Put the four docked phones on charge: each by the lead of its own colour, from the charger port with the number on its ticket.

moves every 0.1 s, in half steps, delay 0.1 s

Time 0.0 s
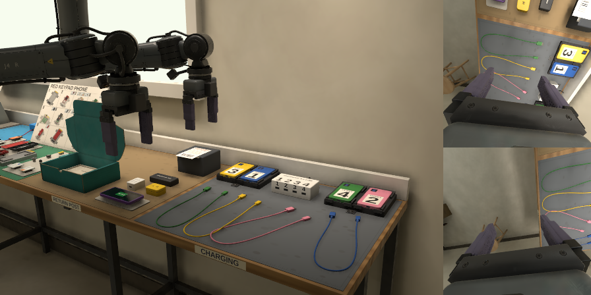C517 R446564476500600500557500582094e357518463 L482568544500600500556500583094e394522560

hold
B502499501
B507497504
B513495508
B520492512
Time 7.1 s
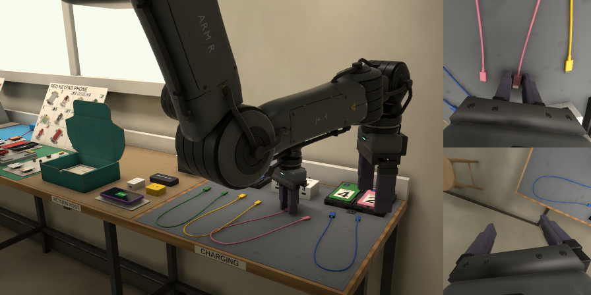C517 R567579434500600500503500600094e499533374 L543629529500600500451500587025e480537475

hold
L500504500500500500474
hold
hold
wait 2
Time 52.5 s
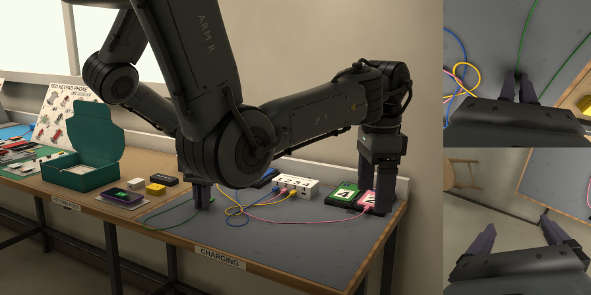C517 R567579434500600500503500600094e499533374 L481629537500600500411500545015e438525481

L500480502
L502466507500500500513
L517470533
L531480559
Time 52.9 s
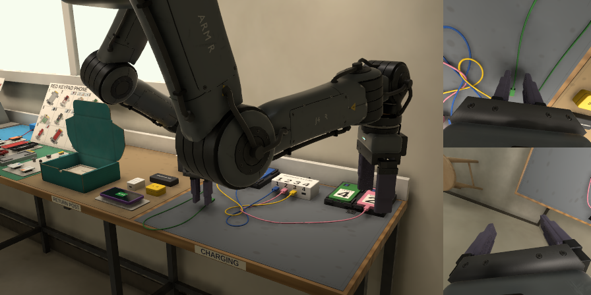C517 R567579434500600500503500600094e499533374 L481624539500600500411500545028e438524480

L532490561
L522496545
L509500521
hold
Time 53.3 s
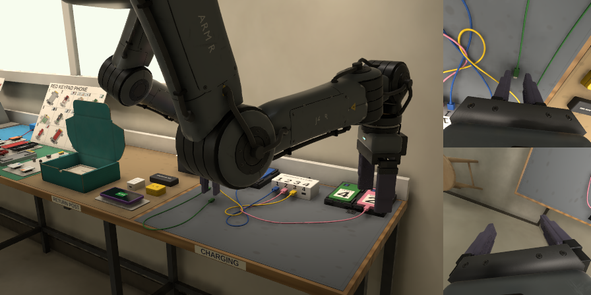C517 R567579434500600500503500600094e499533374 L487622550500600500411500545028e445527490

hold
hold
hold
L497512489500502500494
L495524478
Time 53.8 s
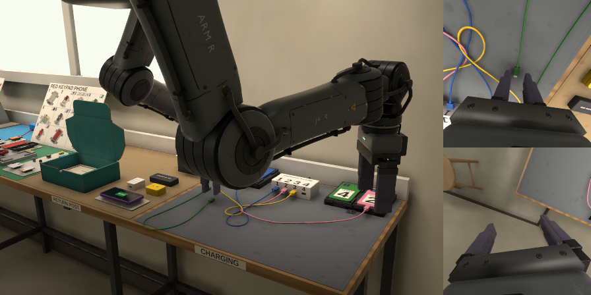C517 R568579434500600500503500600094e499533374 L487623550500600500411500546028e444527489

L495532480
L498534493500502500500
L500520502
L500506500
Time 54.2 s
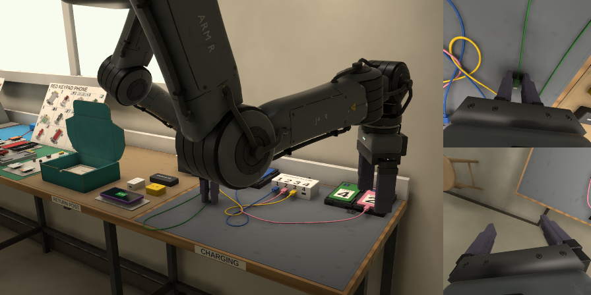C517 R567579434500600500503500600094e499533374 L486629547500600500412500547022e444527490

hold
L499502498500500500478
hold
hold
